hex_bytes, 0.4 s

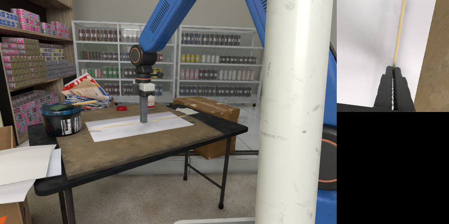R -102 277 833, 0 100 -1, 49 0 -87, 4. Camera 327, 1 27 96, 100 -3 0

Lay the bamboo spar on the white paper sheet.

8616F1913800800800FFE
